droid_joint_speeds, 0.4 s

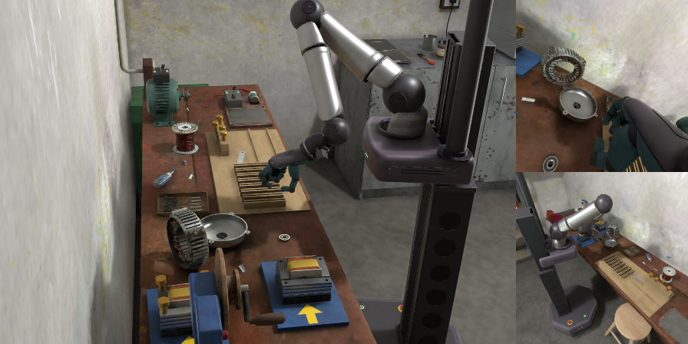R joints 27 60 50 144 29 -73 -36, 403 109 135, 22 6 -97, 97 -6 22, 13, tips 17 26 106, 17 67 107, 6 43 74, -10 40 66, -21 39 60. Torso joints 736. Base. Camera 387 1650 994, 4 -89 -46, -100 -5 2

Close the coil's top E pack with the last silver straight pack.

[1.21, -0.23, -0.18, -0.30, -1.19, 1.47, 0.03, 0.85, 0.000, 0.000, 0.000, 0.000, 0.001, 0.002, 0.000, 0.000, 0.000, 0.000, 0.000, 0.000, 0.000, 0.000, 0.000, 0.000, 0.000, 0.000, 0.000]
